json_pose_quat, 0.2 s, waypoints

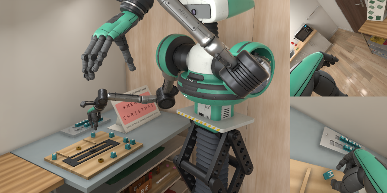R 282 -594 77, 1 0 -100, 4 -100 0, 15, tips 15 26 124, 15 69 126, 6 43 74, -10 40 66, -22 39 60. L 561 248 575, 0 0 -100, -100 0 0, 96, tips 15 12 123, 21 -106 124, 4 -106 125, -13 -107 122, -28 -104 102. Base. Camera 875 902 728, -51 -81 -29, -84 54 -3
{"right": {"position": [0.282, -0.594, 0.077], "rotation": [0.002, -1.000, -0.021, -0.004], "gripper": 0.015, "thumb": [0.015, 0.026, 0.124], "index": [0.015, 0.069, 0.126], "middle": [0.006, 0.043, 0.074], "ring": [-0.010, 0.040, 0.066], "little": [-0.022, 0.039, 0.060]}, "left": {"position": [0.561, 0.248, 0.575], "rotation": [0.001, 0.707, -0.707, 0.000], "gripper": 0.096, "thumb": [0.015, 0.012, 0.123], "index": [0.021, -0.106, 0.124], "middle": [0.004, -0.106, 0.125], "ring": [-0.013, -0.107, 0.122], "little": [-0.028, -0.104, 0.102]}, "base": [0.000, 0.000, 0.000]}

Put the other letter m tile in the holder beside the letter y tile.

{"right": {"position": [0.282, -0.593, 0.073], "rotation": [0.002, -0.993, 0.118, 0.001], "thumb": [0.015, 0.025, 0.124], "index": [0.016, 0.068, 0.126], "ring": [-0.010, 0.041, 0.066], "little": [-0.021, 0.040, 0.059]}, "left": {"rotation": [0.000, 0.707, -0.707, 0.000]}, "base": [0.000, 0.000, 0.001]}
